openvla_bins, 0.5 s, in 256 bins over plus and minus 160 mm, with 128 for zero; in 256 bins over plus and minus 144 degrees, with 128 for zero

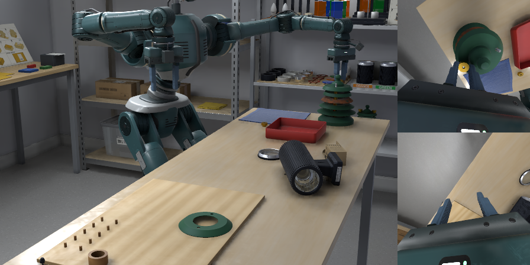R -106 -143 1672, 1 96 26, 90 -12 41, 60. L 583 -226 2232, 1 97 26, -89 13 -44, 24. Base. Camera 1311, -1 -96 -27

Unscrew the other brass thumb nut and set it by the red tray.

128 128 128 128 128 128 140 128 127 128 128 155 135 90 128 128 128
